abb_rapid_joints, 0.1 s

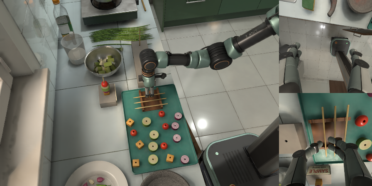R joints 35 12 68 10 -102 -88, 589 -332 66, 0 0 -100, 11 99 0, 13, tips 0 -16 146, 12 14 147, -12 14 147. L joints -21 136 122 -60 49 -61, 412 363 277, 0 0 -100, 0 -100 0, 126, tips 0 75 145, 12 -74 147, -12 -74 147. Torso joints 775. Base. Camera 768 300 1014, -12 -55 -82, -97 25 -3
T_ROB_R: MoveAbsJ [34.6,11.7,67.6,9.9,-102.4,-88.5], vmax, fine, tool0;
T_ROB_R: g_MoveTo 12.9;
T_ROB_R: Set_thumb [0.0,-15.8,146.0];
T_ROB_R: Set_index [11.5,14.2,146.6];
T_ROB_R: Set_middle [-11.5,14.2,146.6];
T_ROB_L: MoveAbsJ [-20.7,136.0,122.1,-59.6,48.9,-60.6], vmax, fine, tool0;
T_ROB_L: g_MoveTo 126.1;
T_ROB_L: Set_thumb [0.0,75.1,145.4];
T_ROB_L: Set_index [11.5,-74.1,146.5];
T_ROB_L: Set_middle [-11.5,-74.1,146.5];
Set_torso [774.9];
Set_base [0.0,0.0,0.0];

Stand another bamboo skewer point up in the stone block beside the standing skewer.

T_ROB_R: MoveAbsJ [34.4,11.6,67.5,9.7,-102.0,-88.4], vmax, fine, tool0;
T_ROB_R: g_MoveTo 13.5;
T_ROB_R: Set_index [11.5,13.5,146.5];
T_ROB_R: Set_middle [-11.5,13.5,146.5];
Set_base [-0.1,-0.1,0.0];
